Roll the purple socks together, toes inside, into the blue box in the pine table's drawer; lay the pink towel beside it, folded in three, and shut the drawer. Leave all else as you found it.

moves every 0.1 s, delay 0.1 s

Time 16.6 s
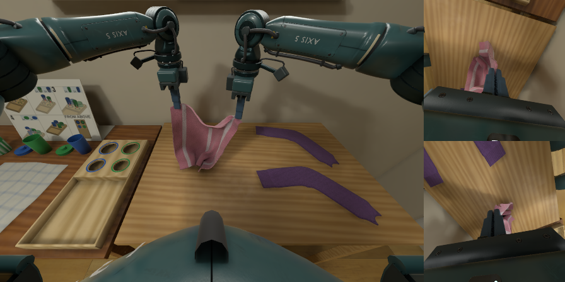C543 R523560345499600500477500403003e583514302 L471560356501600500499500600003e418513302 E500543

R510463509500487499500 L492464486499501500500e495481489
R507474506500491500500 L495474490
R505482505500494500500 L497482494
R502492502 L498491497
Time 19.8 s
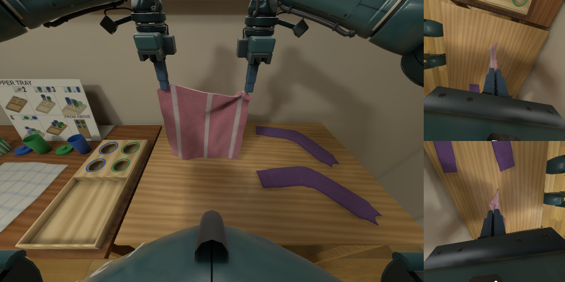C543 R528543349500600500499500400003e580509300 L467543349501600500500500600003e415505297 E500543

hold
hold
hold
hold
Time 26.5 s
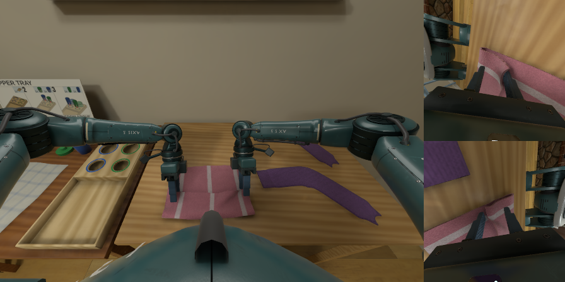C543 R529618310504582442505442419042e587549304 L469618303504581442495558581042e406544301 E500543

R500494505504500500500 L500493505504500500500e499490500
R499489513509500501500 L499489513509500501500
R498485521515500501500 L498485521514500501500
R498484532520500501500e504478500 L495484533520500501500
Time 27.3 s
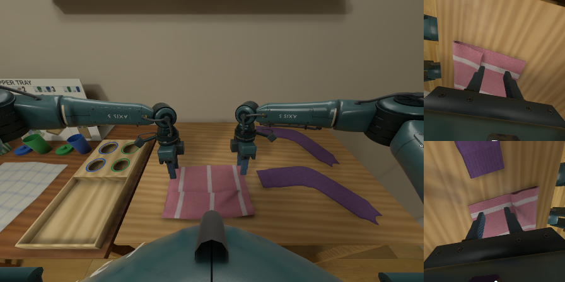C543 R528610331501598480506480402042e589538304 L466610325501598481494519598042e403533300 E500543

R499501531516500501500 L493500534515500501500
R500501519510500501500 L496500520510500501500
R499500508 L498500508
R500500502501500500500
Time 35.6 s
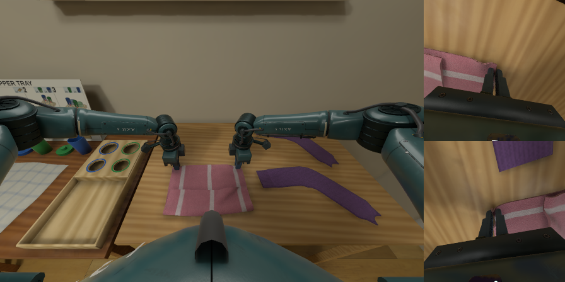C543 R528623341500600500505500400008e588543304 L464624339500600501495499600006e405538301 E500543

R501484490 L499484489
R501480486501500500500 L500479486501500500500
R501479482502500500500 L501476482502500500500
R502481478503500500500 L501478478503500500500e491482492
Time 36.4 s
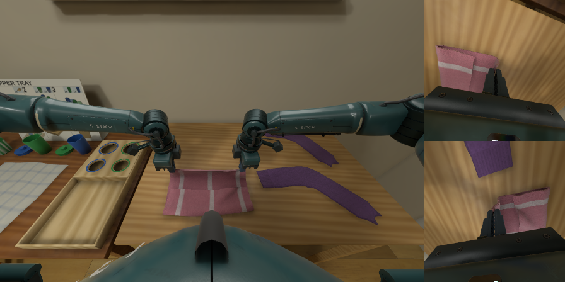C543 R529609327499600507505507400004e597535299 L464609324500600507495493600004e398529296 E500543

R502490476505500500500 L501490477505500501500
R501493483503500500500 L500493483503500501500
R501495488502500500500 L500496489502500500500
L501498495
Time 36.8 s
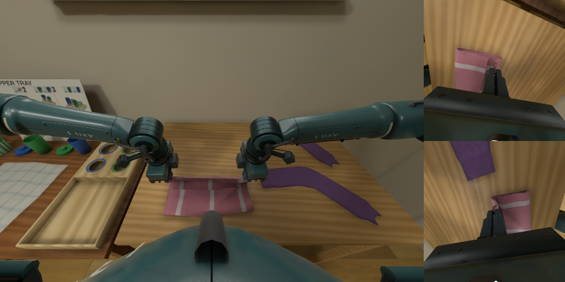C543 R530605317499599514505514401004e601532296 L464605314499599514495486599003e395526293 E500543

R500500498
L500500500
hold
hold
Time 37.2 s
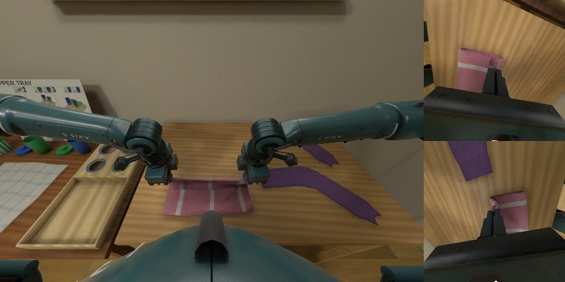C543 R530604315499599515505515401004e602532296 L465604313500599515495485599003e394526293 E500543

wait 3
R500501497 L501502496
R501503492501500500500 L501504492501500500500
R501507485502500500500 L501507486502500500500
R501510479503500500500e503504499 L501510481503500500500
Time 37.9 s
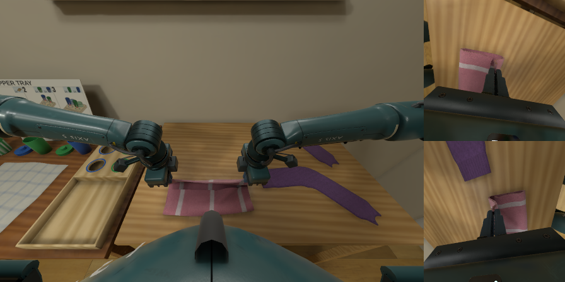C543 R530605313499599516505516401004e602533296 L465605311500599516495484599003e394526293 E500543

R501513475504500500500e501505500 L501513476504500501500e502505504
R502514474504500501500e500508501 L501515475505500501500e506507506
R502517475504500500500 L501516476505500501500e507510508
R502518477505500500500 L501518478505500500500e509514508
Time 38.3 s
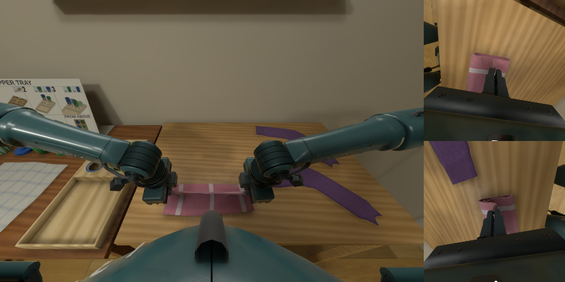C543 R530610304499598521505521402004e602535296 L465610303499598521495479598003e396528294 E500543

R501517480505500500500 L501517482505500500500e508515508
R501514484504500501500 L501515486504500500500
R500510489503500501500 L501511491503500500500
R500507493503500500510 L501508495502500501510
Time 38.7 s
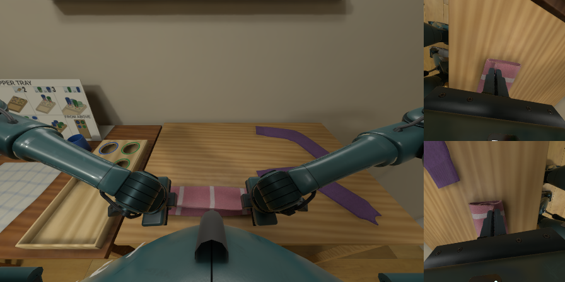C543 R531617296498596527505527404004e601541297 L466617295499596527495473596003e399534297 E500543

L500504498
L500502499
hold
R500500500500500500510 L500500500500500500511
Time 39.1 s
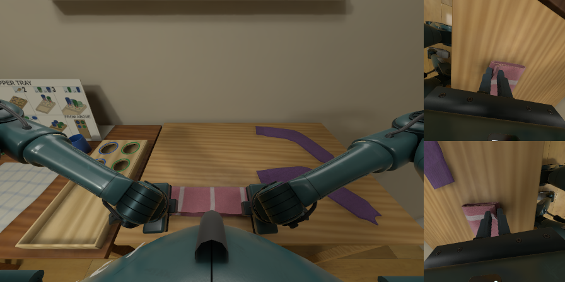C543 R531618294498595530505530405014e600543297 L466619293498596529495471596013e400537299 E500543

hold
hold
hold
R501499500499500500500 L500498500499500500500
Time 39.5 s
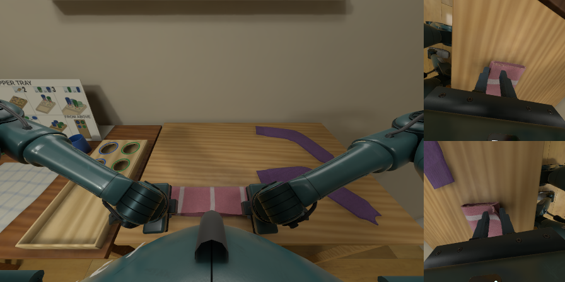C543 R531618294498595530505530405024e600543297 L466619293498596529495471596024e401537299 E500543

R501492498493500499500 L499490496494500499500
R501483496487500499500 L499482493487500499500
R500477494483500499500 L500478492483500499500
R500478493484500499500 L502478493484500499500
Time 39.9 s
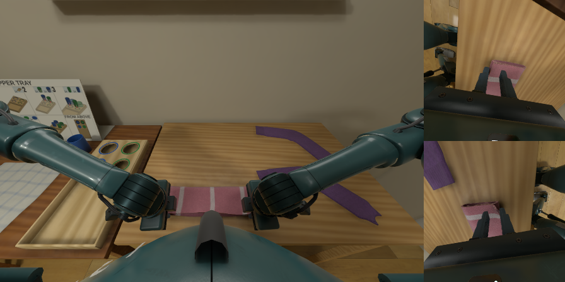C543 R531615293499598521505521402024e602539297 L465615292499598520495480598024e398533296 E500543

R500486495490500500500 L502485495490500499500
R500494498496500500500
L500500500499500500500
hold
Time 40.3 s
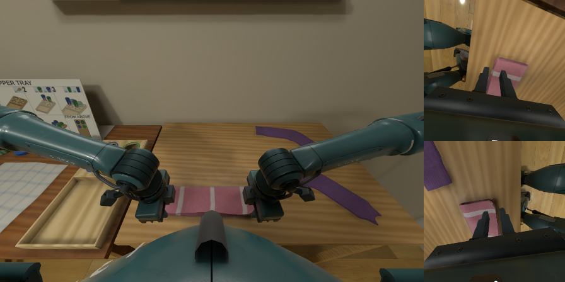C543 R531609291499600505505505400024e603535295 L466609290500600505495495600024e395529294 E500543

hold
R504500502 L504499503501504498500
R509500504499499500500 L509498506503508495500e501496499
R517499509499498500500 L517496512506513492500e500497499
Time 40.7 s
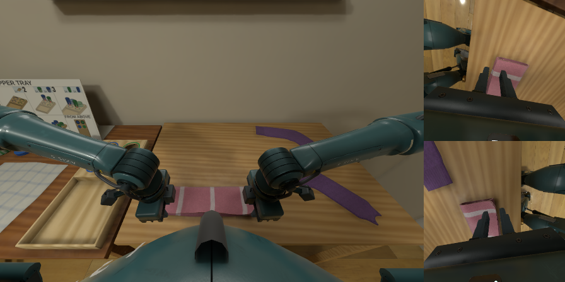C543 R531609292500600505505505400024e604535295 L467609290501600505497495600024e395529294 E500543

R523498512500498500500e522495480 L524494516508518490500
R529497515500497500500e527494474 L529493520510523487500
R532497517500497500503 L532491522511526485504
R534497518500496500500 L532490522512526486500
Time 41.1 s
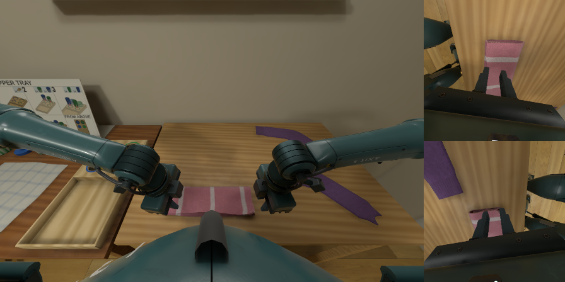C543 R542608297499600504509504401024e615533284 L477606298521597515523481595024e394529293 E500543

R536497519500496499506 L532489523514526487512
R538497521499496499500 L529487524517525488500
R540497522499496499506 L524484524519524489514
R542497523500495500500 L521481524521523490500e493500495
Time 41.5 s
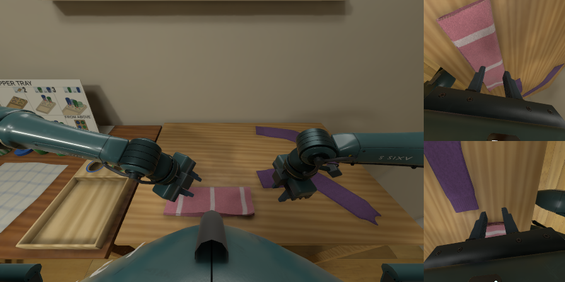C543 R557607305499600503515503401037e624534271 L490601307544587522550455575044e393531293 E500543

R544498523500495500505 L519480524523522490512e496500495
R545498523500495499500 L518479524524521491500
R545498524499495499500 L516479524525521493500
R544498524499495499500 L512478524526519494500
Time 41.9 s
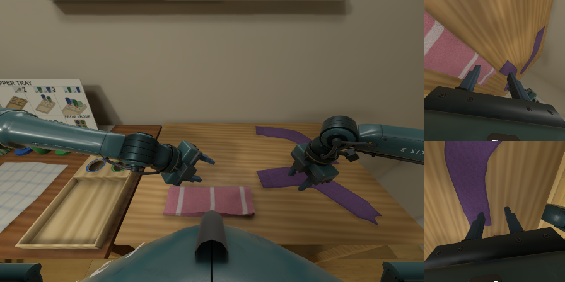C543 R573606313499600503521503402044e628535263 L497594316562573530559432543060e392530291 E500543

R544499523500495499500 L509478522527517495500
R543500522500495499500e502497494 L505477521529515497500
R543501522500495500500 L503477521530513498500
R542500523500495499500 L502477521530512498500e489520492
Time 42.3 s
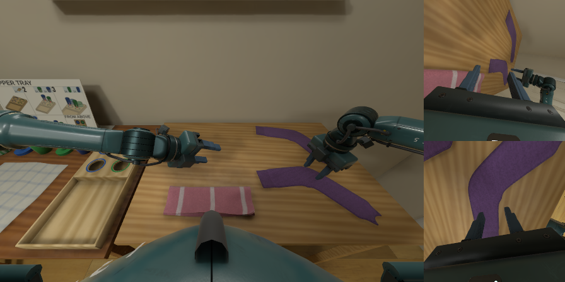C543 R594605323499600501528502404044e630535259 L501583326576552539559420491060e389533289 E500543

R542502522499495499500e499498502 L501477520530512499500e490528491
R539502521499496499500e497501508 L498478518531511500500e490530489
R538503520500497499500e496502510 L496478517531509501500e491527489
R535505519500497499500 L494478516532507502500e492525489
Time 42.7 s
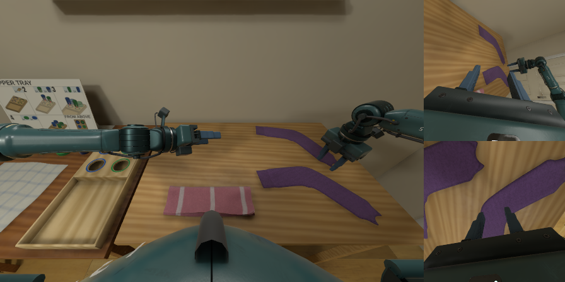C543 R609606331499600500534501406044e629535261 L501575333583535544554430454060e386541286 E500543

R532506518 L492480514532506503500e492524488
R530506516500498500500 L490481513532505504500e495526488
R530506516500498500500 L489481513533504504500
R527506514 L490483511530503503500
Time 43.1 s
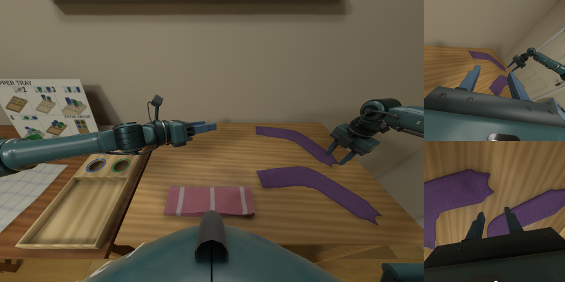C543 R623608338499600500537500407044e627536266 L498567340586517548551461423060e383551281 E500543

R524506513500499499500 L491485510526503503500
R518504510 L493488507520502503500
R512503506 L496492505513501502500
L498496502507501500500
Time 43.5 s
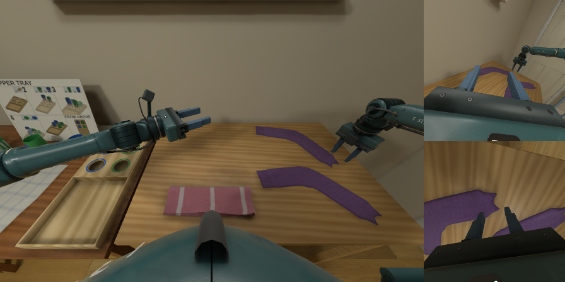C543 R633610343500600500539500408044e624537272 L494561344588503548548495412060e382556278 E500543

R502501501
L500500500500500500500
R500500500500499500500
hold
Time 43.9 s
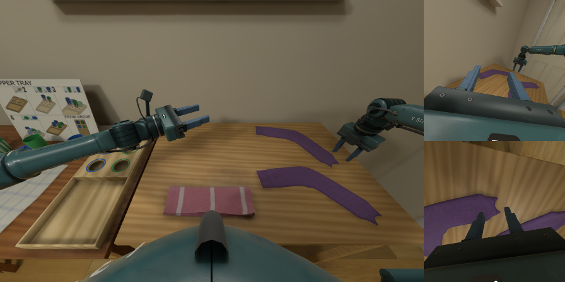C543 R634611344500600500539500408044e624538273 L494560344588500547547501412060e382558278 E500543

hold
R499505500
R499512500
R498520501
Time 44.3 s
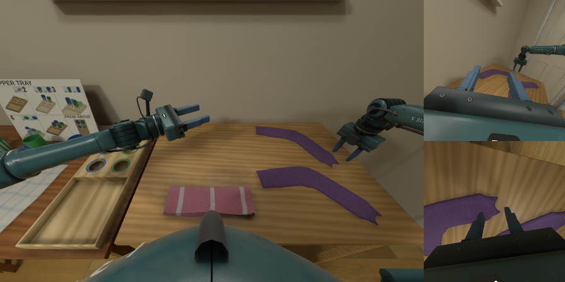C543 R634612344500600500540500408044e624538273 L494560344588500547547500412060e382557278 E500543

R498524501
R498524501
R499519500
R499512501
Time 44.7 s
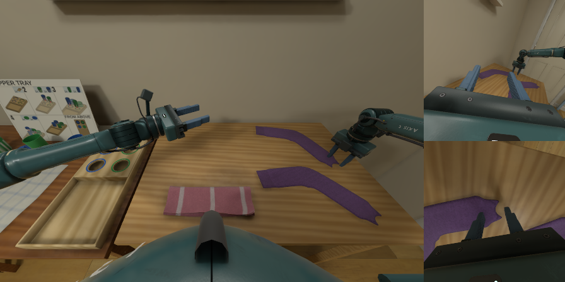C543 R634620344500600500540500408044e622541275 L494560344588500548548500412060e382557278 E500543

R500507500
R500504500
hold
hold
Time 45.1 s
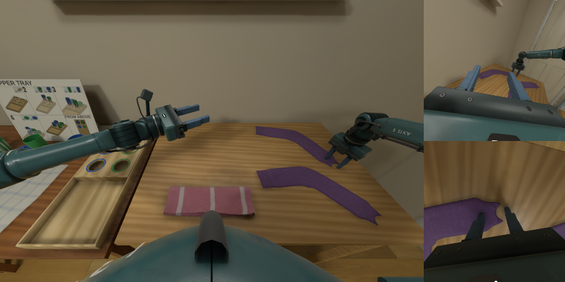C543 R634623345500600500539500408043e622543276 L494560344588500548548500412060e382558278 E500543

R500503499500500500485
hold
hold
hold
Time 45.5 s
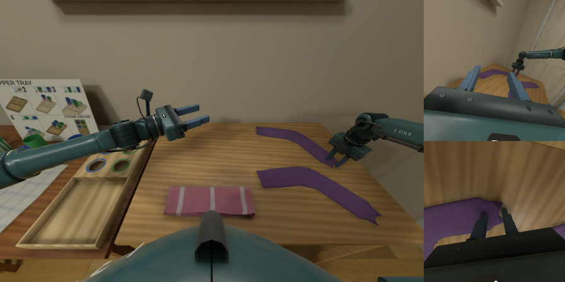C543 R633623345500600501539501408029e622543275 L494560344588500548548500412060e382558278 E500543

R501503498498500500490
R501503498498500500490
R501503498499500499490
hold
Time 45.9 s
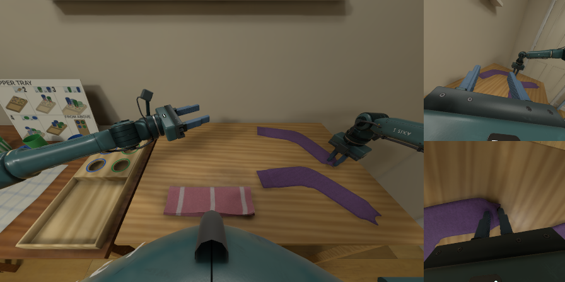C543 R633623345499600501539501408018e622543275 L494560344588500548548500412060e382558278 E500543

R501503498499500500494
hold
R501503499499500500503
hold
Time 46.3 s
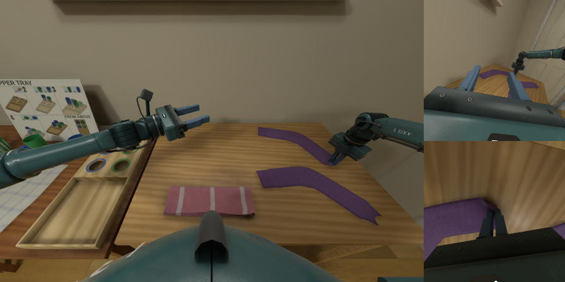C543 R633623345500600501539501408009e622543275 L494560344588500548548500412060e382558278 E500543

R501503499499500500495
R501503499499500500495
hold
hold
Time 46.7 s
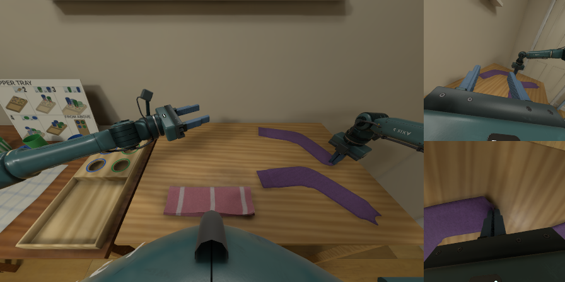C543 R633623345499600500539500408003e622543276 L494560344588500548548500412060e382558278 E500543

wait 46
R500501499
R500497500
R499489500
R497478500500499500500
R493468496500498500500
R489460491500496500500
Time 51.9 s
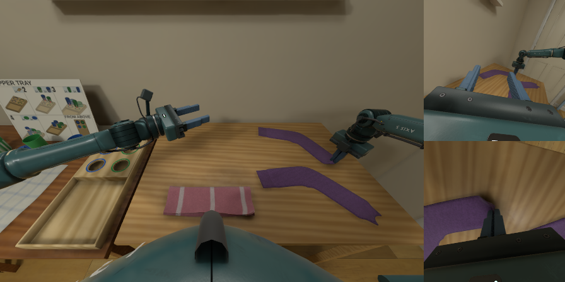C543 R633619345500600500540500408003e622541274 L494560344588500547547500412060e382557278 E500543

R484457483500494500500
R480457476500492500500
R476459470500490500500
R473463466500488500500
